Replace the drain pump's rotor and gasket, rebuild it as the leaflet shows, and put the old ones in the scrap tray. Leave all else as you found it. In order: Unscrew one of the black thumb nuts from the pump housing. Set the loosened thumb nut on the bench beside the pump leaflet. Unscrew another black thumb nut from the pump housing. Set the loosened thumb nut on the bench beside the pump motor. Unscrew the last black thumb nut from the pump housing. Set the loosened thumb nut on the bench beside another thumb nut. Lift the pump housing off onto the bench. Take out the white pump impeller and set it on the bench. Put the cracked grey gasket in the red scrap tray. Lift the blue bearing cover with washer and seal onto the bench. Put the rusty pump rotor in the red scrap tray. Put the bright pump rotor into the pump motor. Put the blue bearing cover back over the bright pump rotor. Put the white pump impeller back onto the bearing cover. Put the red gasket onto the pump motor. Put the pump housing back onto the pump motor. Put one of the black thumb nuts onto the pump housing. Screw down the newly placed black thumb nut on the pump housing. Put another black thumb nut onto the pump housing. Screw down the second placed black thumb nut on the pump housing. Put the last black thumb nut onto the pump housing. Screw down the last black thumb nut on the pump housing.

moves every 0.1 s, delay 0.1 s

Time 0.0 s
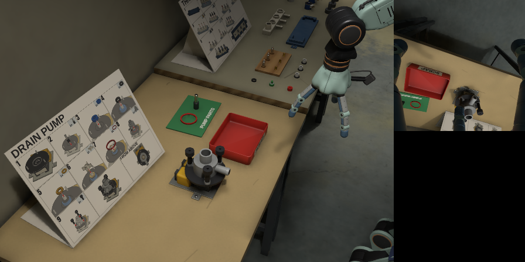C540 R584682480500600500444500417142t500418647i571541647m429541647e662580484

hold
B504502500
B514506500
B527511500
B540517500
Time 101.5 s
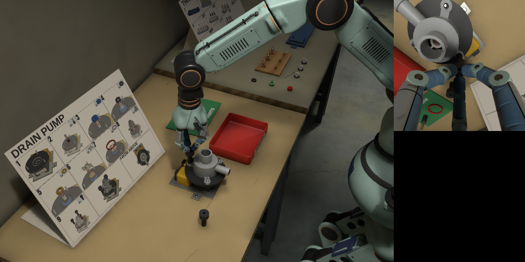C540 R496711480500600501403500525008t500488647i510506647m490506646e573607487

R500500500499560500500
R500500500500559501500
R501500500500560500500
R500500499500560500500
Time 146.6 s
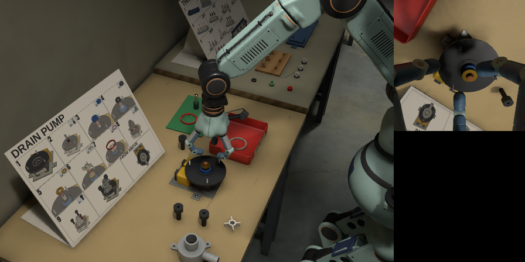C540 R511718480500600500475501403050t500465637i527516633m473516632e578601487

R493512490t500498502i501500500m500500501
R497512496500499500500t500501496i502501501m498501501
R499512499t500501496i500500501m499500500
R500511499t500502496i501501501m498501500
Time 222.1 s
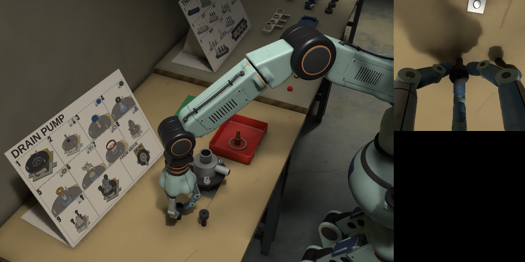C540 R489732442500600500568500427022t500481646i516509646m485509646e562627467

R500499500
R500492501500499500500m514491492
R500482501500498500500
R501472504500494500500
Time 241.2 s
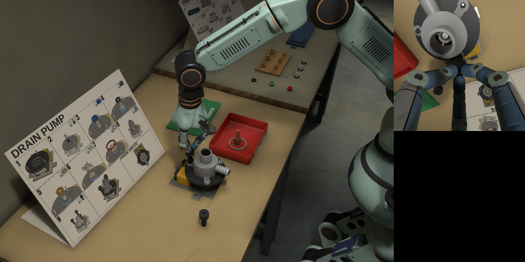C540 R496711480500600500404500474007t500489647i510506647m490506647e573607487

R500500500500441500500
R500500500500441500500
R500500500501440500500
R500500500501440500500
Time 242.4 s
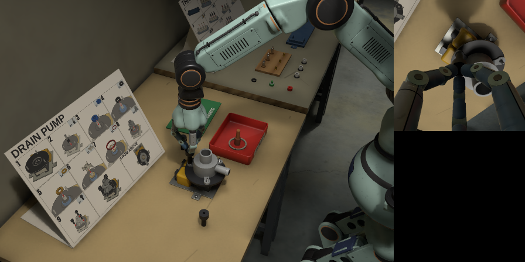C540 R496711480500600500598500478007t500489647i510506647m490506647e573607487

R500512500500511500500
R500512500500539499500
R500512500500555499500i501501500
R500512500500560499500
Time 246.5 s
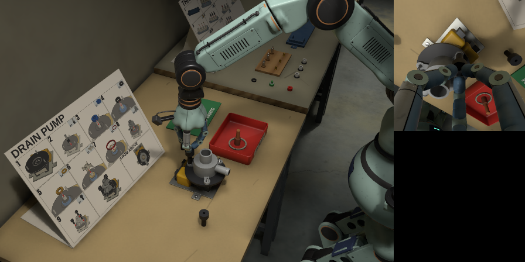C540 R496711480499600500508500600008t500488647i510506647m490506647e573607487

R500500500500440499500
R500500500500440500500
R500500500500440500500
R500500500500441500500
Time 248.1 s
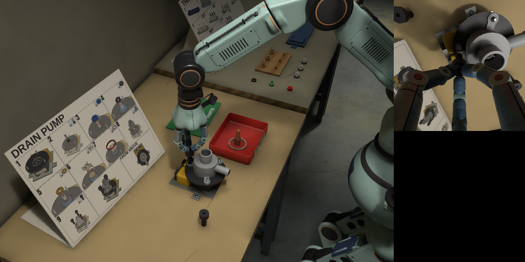C540 R496711480500600500537500407008t500488647i510506647m490506647e572607487

R500501500500440500500
R500500500500440500500
R500504500500456500500
R500511500500480500500
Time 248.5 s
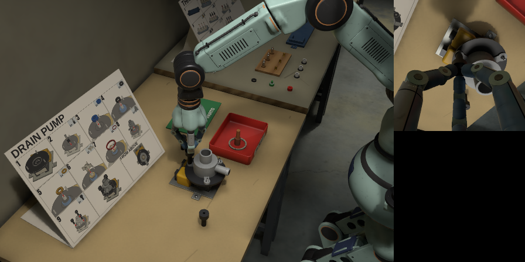C540 R496711480500600500596500471008t500488647i510506647m490506647e572608487

R500512500500511500500
R501511500500540500500
R500511500500555499500
R500511500499560499500m500500501
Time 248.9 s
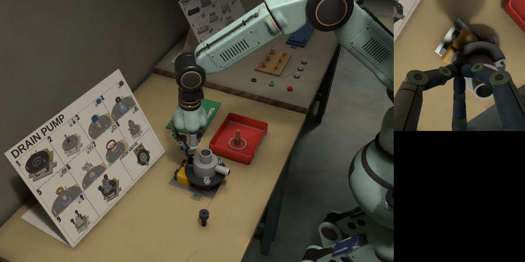C540 R496712480499600500592501462008t500488646i510506646m490506646e572608487

R500511500499561499500
R501511500500561499500i500500501
R501511500500561499500t500499501
R501511499500561499500
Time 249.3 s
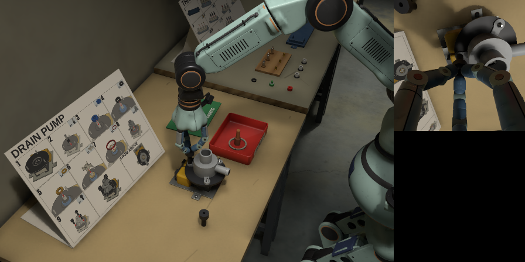C540 R496712480499600500529500404007t500489646i510506646m490506646e572608487

R500511500499562499500m499500501
R500511500499562499500
R500511499500561500500i500500501
R500511499500561500500
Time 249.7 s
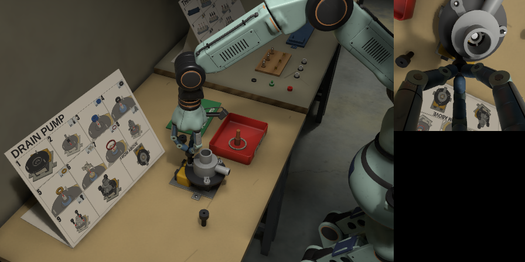C540 R496712480499600500434500425007t500488646i510506646m490506646e572608487

R500511499499561500500i500500502
R500511499499561499500
R500512500499561499500t500499502i501501502
R500512500500561500500m499501501
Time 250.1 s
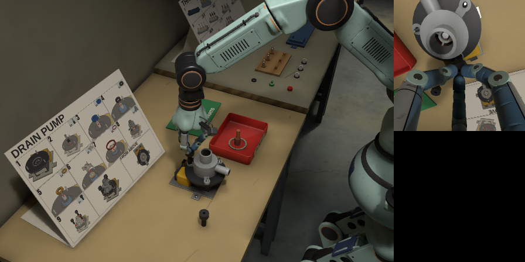C540 R496712480499600500400499493007t500488646i509505647m490505646e572608487

R500512500500562500500
R500512500500562500500i502501501
R500512500500561499500
R500512500500561499500t500498501
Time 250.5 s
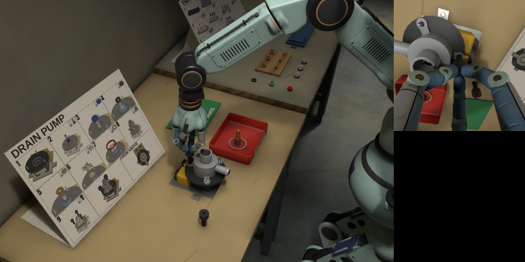C540 R496712480499600500432499574007t500489647i509506647m490506647e572608487

R500512500500561500500
R500512500500561500500t500497501i502501501
R500512500500561500500
R500512500500562499500i502501501m499499501
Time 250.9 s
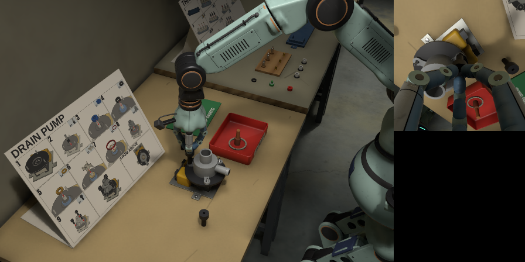C540 R496712480499600500514500599007t500489647i510506647m490506646e572608487

R500512500500562499500
R500511500500561499500
R500507500500545499500t500497502i503501502
R500499500500522499500m498500502
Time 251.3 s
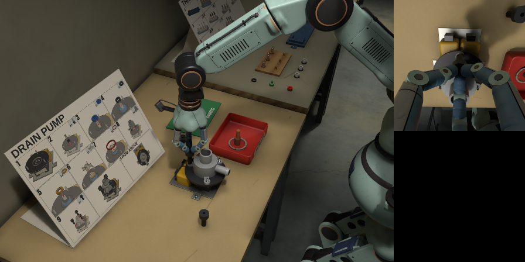C540 R496712480500600500590500543007t500489646i510505646m490506646e572608487

R500496500
Ri501501500m499500500
Rt500501499i498500499m501500499
hold
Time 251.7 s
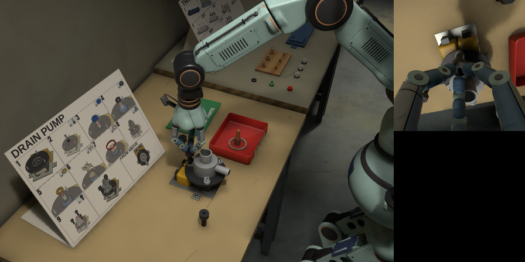C540 R496711480500600500594500533011t500486648i512506648m489506648e573607487

hold
R500500500500486500500t500501499
R500500500500463500500
R500500500500449500500
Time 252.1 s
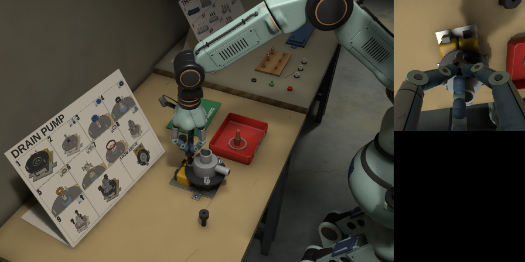C540 R496711480500600500588500547008t500488647i511506647m490506647e573607487

R500500500500445500500
R500500500500445500500
R500501500500445500500
R500501500500445500500
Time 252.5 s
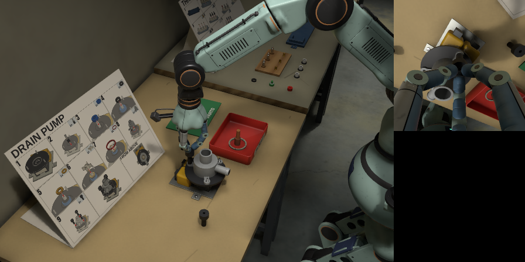C540 R496711480500600500526500597008t500488646i510506647m490506647e573607487

R500500500500445500500
R500500500500444500500
R500500500500445500500
R500500500500445500500
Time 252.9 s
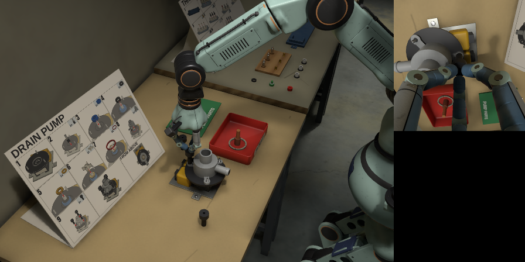C540 R496711480500600500446500584008t500488646i510506647m490506647e573607487

R500500500500444500500
R500501500500445500500
R500501500500445500500
R500500500500445500500
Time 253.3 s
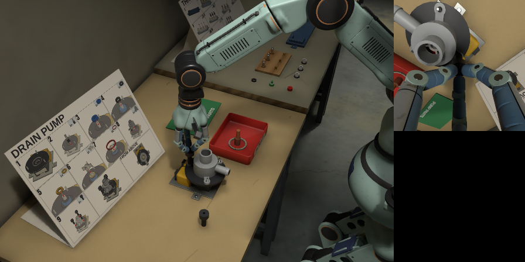C540 R496711480499600500401499517008t500488646i510506647m490506647e573607487

R500500500501445500500
R500500500501444500500
R500500500500445499500
R500500500500445499500
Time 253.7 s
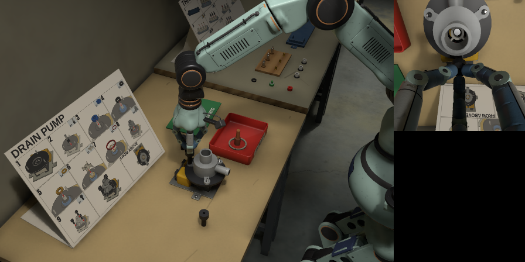C540 R496711480499600500421499439008t500488646i510506647m490506647e573607487

R500501500500445500500
R500501500500445500500
R500500500500444500500
R500500500500445500500
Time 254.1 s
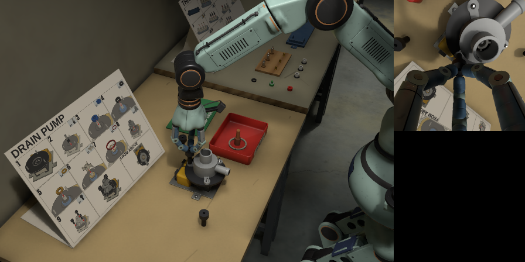C540 R496712480500600499492499400008t500488646i510506647m490506647e573607487

R500500500500445500500
R500500500501445500500
R500501500501445500500
R500505500500459500500
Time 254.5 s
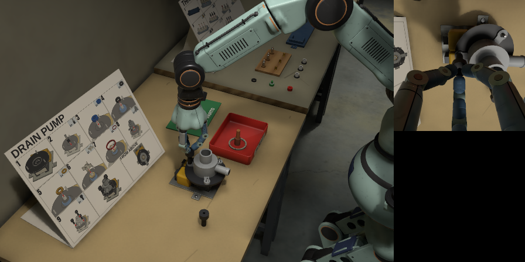C540 R496711480500600500568500426008t500488646i510506647m490506647e572608487

R500511500500481500500
R500512500500510500500
R500512500500536500500
R500511500500550500500
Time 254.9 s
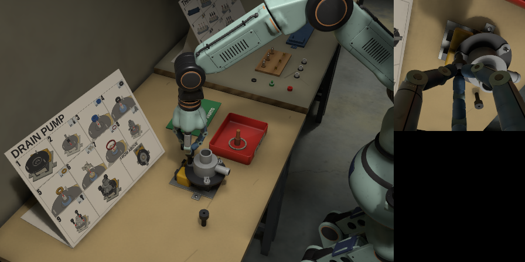C540 R496712480500600500576500435008t500488646i510506646m490505646e572608487

R500511500500555499500
R500511500499555499500
R500511500500556500500i500500501
R501511500500555499500t500501500m500501501
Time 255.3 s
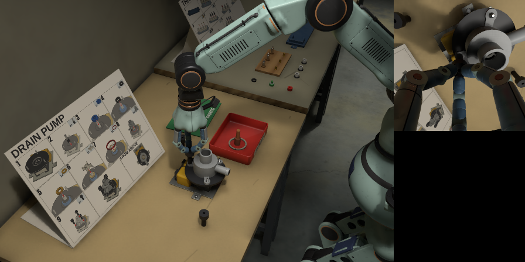C540 R496713480499600499507500400008t500487647i510505646m490505646e572608487

R500511500500555499500t500502500
R500511501500556499500
R501511500500556499500i500502502m500502502
R501511500500555499500t500503499
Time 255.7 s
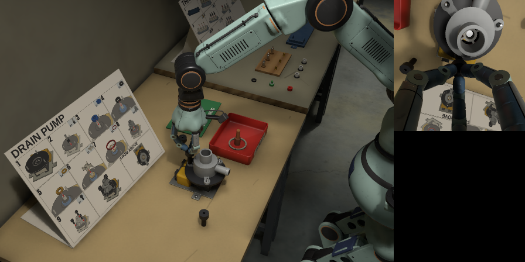C540 R496713480499600500433499426008t500487647i510505646m490505646e572608487

R501511500500556500500
R501511500500555500500i500502502
R500511500499555499500
R500511499499555499500m499502501
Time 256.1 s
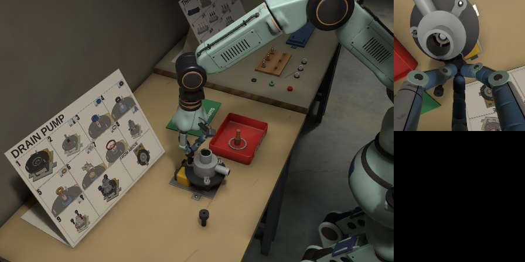C540 R496712480498600500400498498007t500487647i510505646m490505646e572608487

R500512499499555499500t500503498i501503501
R500512499500555499500
R500511500500556499500
R500506499499542499500t500504498i501504502
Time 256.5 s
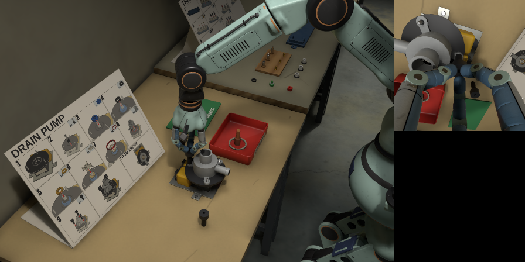C540 R496713480499600501430499571008t500488647i510504646m490507646e572608487

R500499499499520499500
R500496500m498499502
R500496500t500500501m498498501
Rt500498501i500499499m500498499
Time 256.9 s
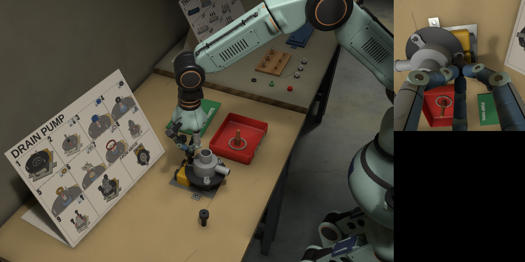C540 R496712480500600500451500587008t500491645i510508648m489508648e572608487

Ri500498499
Rt500498500
Rt500487501i511505500m490506500
Rt500485500i512506500m488507500
Rt500488500
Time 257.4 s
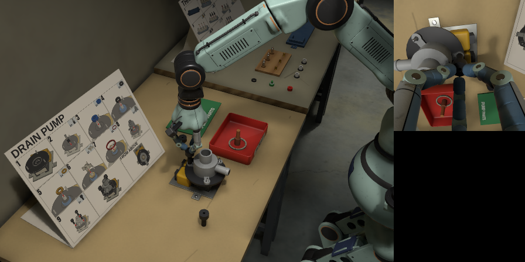C540 R496711480500600500452500588018t500483647i514509647m486508646e573607487

hold
hold
hold
R500504500
R500509500
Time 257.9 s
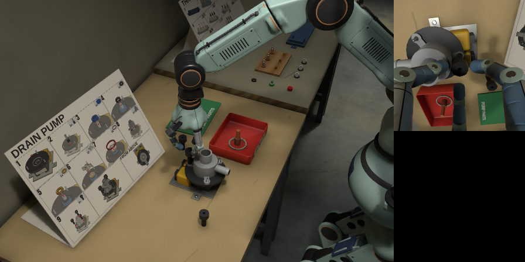C540 R496711480500600500452500588035t500474646i522513647m478513647e573607487

R500511500
R499511500
R500509500
hold
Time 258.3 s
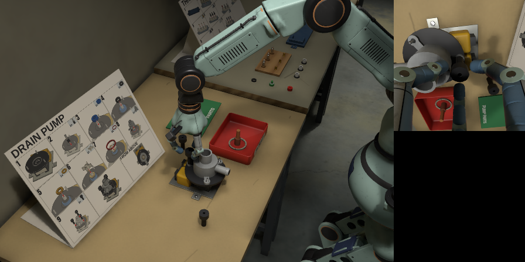C540 R496715480500600500452500588036t500474646i522513647m478513647e571609487

hold
Rt500501500i498499500m501500500
Rt500505500i495497500m504498500
hold
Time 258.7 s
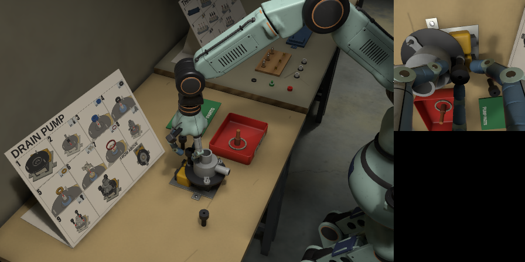C540 R496716480500600500452500588034t500475646i521512647m478513647e571609487

Rt500505500i495497500m504497500
Rt500505500i495497500m504497500
Rt500505500i499499499m504498500
Rt500501500i498499499m501500500
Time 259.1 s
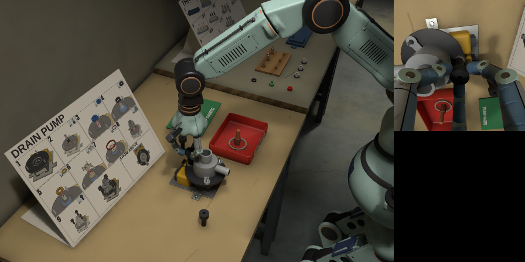C540 R496716480500600500452500588024t500481647i517510648m482510647e571609487

Rt500505497i490494495m508496496
Rt500509495i484491492m513492493
Rt500510495i484491492m514492493
R500500500
R500500500500505500500
R500500500500512500500
R500500500500517500500
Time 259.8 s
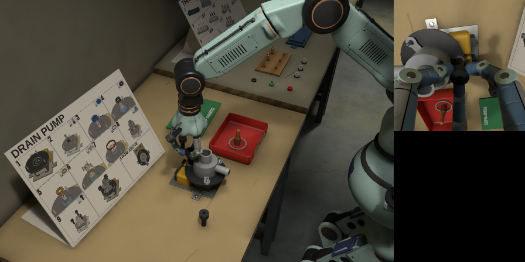C540 R496717480500600500454500589021t500482646i516509647m483509646e571609487

R500500500500518500500
R500500500500519500500t500510496i483493492m512491493
R500500500500519500500t500512495i481493491m513489492
R499500500500518500500t500513494i479492489m515488491
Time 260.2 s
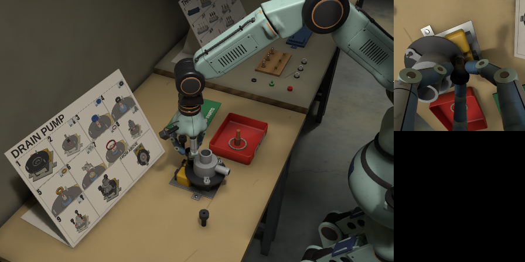C540 R496717480500600500479500598021t500482646i517507647m485511646e571609487

R499500500500518500500t500514493i478492488m515487490
R500500500500519500500
R500500500500519500500i478493488m515486490
R500499500500515500500
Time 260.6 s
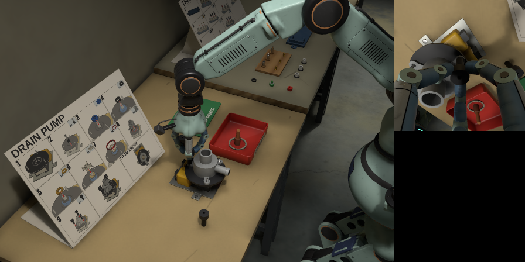C540 R496717480500600500507500600021t500482646i517507647m485511646e571609487

R500499500500510500500
R500500500500508500500
R500500500500499500500i477494488m514485490
hold
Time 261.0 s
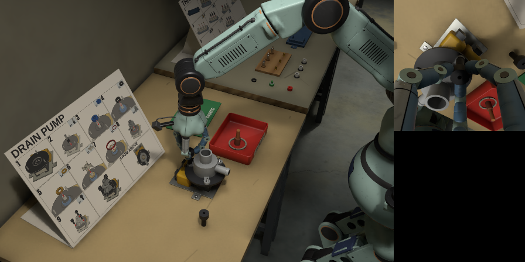C540 R496717480500600500524500597021t500482646i517507647m485511646e571609487

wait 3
Rt500510495i483494492m512490493
Rt500504499i494498498m504496498
Rt500499500i501501500m499500500
Rt500497500i502502500m497501500
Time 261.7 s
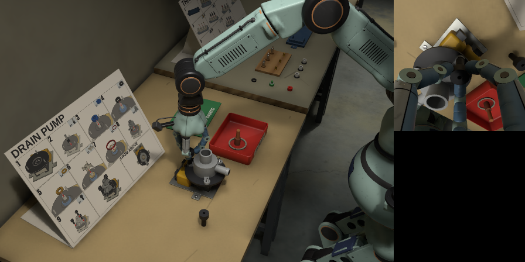C540 R496717480500600500520500598022t500482646i518508647m484511646e571609487

Rt500495500i504503500m495502500
Rt500493500i505505499m494502500
Rt500495500
Ri502502500
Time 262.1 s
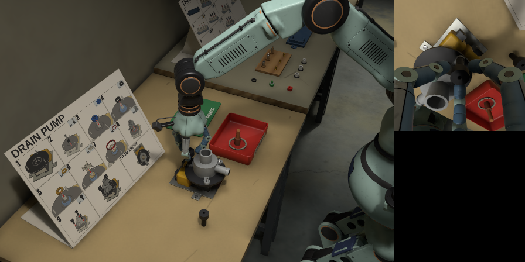C540 R496717480500600500520500598033t500475646i522511647m479513646e571609487

R500499500i500501500
R500492500
R500484500500499500500
R501480498500496500500
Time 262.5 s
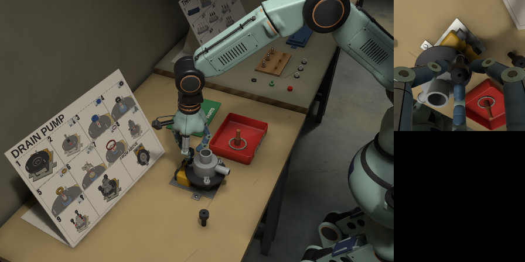C540 R496714480500600500520500598037t500474646i523513646m477513646e571609487

R501482495500491500500
R503486488500479500500
R505490479500465500500
R508495468500455499500
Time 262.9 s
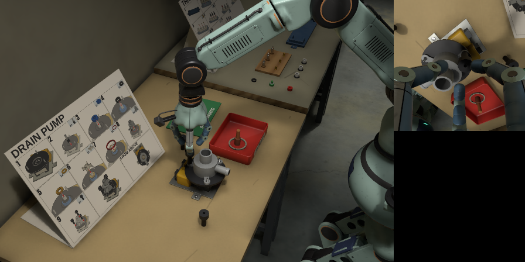C540 R497707477500600500497500600037t500474646i523513646m477513646e574605486

R509498459500449499500
R510501455500447500500
R511504454500447500500
R511508457500447500500
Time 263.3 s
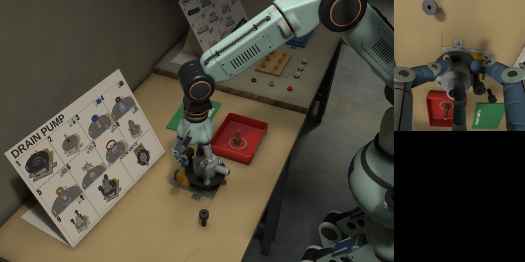C540 R501707459500600500429500570037t500474646i523513646m477513646e576604479

R510511460500447500500
R508515466499446499500
R507518472499446499500
R504521479500449500500
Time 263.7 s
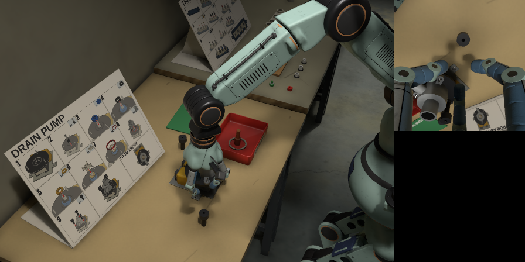C540 R505712443500600500400500497037t500474646i523513646m477513646e576606471

R503523485500453500500
R502521492499465500500
R501516497499477500500
R500508499500489500500
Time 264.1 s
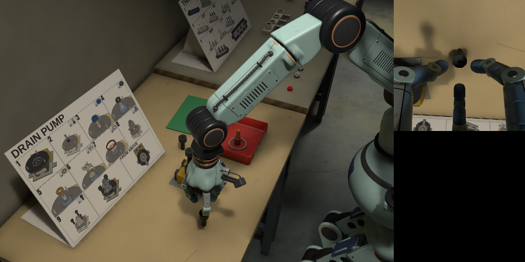C540 R506721437500600500420500440037t500474646i523513646m477513646e573610467

hold
hold
hold
R501506500
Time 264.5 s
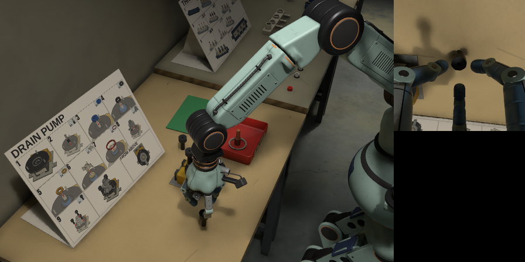C540 R506722437500600500424500435037t500474646i523513646m477513646e572611466

R501513500
R500517500
R499517500
R500515500
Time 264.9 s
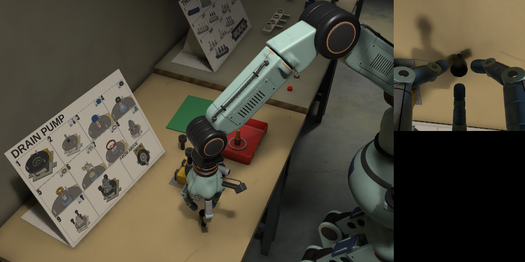C540 R507728437500600500424500435037t500474646i523513646m477513646e571613466

R500511500
hold
R500502500
hold
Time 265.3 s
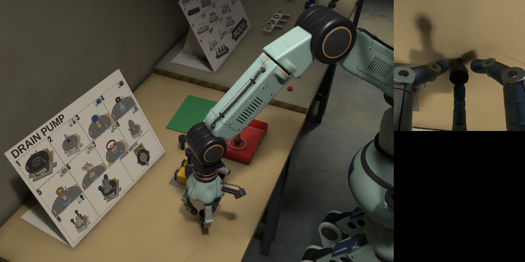C540 R507732437500600500424500436037t500474646i523513646m477513646e569615465

R500500500
Rt500504500i496498500m504498500
hold
Rt500504500i496498500m504498500
Rt500504500i496498500m504497500
Rt500504500i496498500m504497500
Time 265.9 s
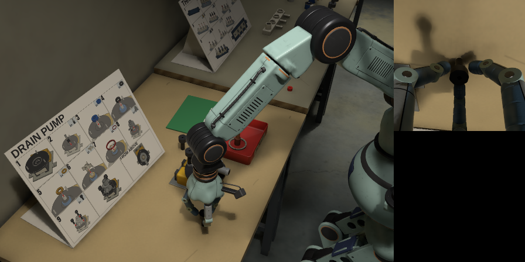C540 R507732437500600500424500436029t500478646i519511646m481512646e569615465

Rt500504500i496497500m504497500
Rt500501500i499499500m501499500
Rt500505498i493496497m507496497
Rt500509496i487493493m513492493
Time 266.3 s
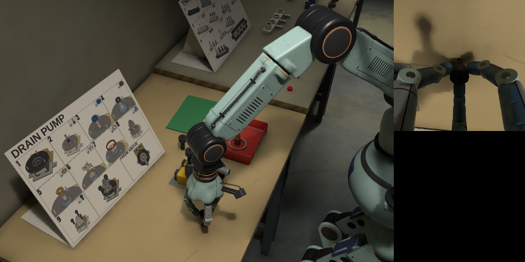C540 R507732437500600500424500436024t500480647i517510647m483510647e569615465

Rt500513493i484491490m517490490
Rt500512494i485491491m516491491
hold
R500499500
